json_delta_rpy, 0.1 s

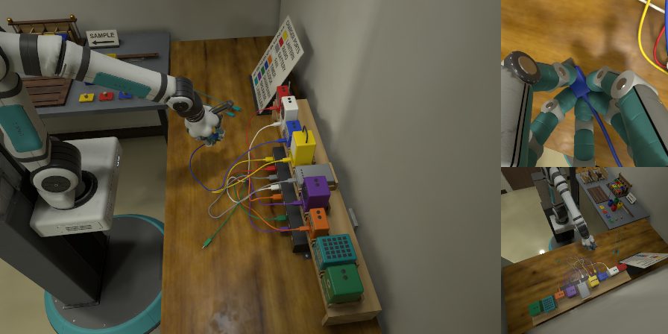R 492 132 120, 28 25 -92, -61 -70 -38, 12, tips 0 -25 145, 14 -4 149, 6 7 144, -5 6 146, -12 -4 148. Base. Camera 509 -632 906, 9 62 -78, 99 -13 1

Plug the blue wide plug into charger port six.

{"arm": {"position": {"x": 2.3, "y": -22.3, "z": 4.1}, "rotation": {"roll": 1.7, "pitch": -1.9, "yaw": -5.1}, "grip": 0.00}}
